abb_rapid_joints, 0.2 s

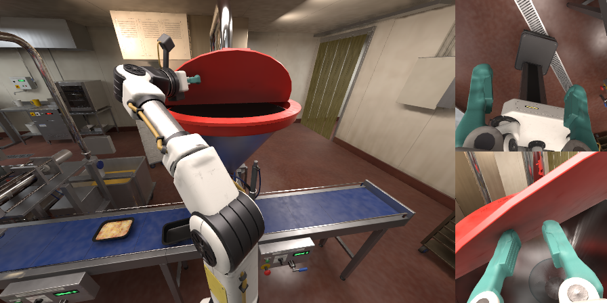R joints -13 -3 -20 66 99 -71 56, 383 -408 1746, 22 -97 0, -97 -22 10, 23. L joints 41 37 79 59 141 -109 -159, 483 182 1448, 0 0 -100, 0 -100 0, 72. Torso joints 853. Camera -7 -68 1782, 52 -70 -49, -80 -60 0
T_ROB_R: MoveAbsJ [-12.8,-3.0,-20.5,66.2,98.9,-71.4,56.2], vmax, fine, tool0;
T_ROB_R: g_MoveTo 23.0;
T_ROB_L: MoveAbsJ [40.9,36.9,79.2,58.6,141.5,-108.7,-158.7], vmax, fine, tool0;
T_ROB_L: g_MoveTo 72.0;
Set_torso [853.0];

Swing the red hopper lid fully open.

T_ROB_R: MoveAbsJ [-7.8,4.8,-25.3,59.3,97.9,-59.6,58.9], vmax, fine, tool0;
T_ROB_R: g_MoveTo 24.4;
T_ROB_L: MoveAbsJ [40.3,37.1,79.0,58.1,141.3,-109.0,-158.6], vmax, fine, tool0;
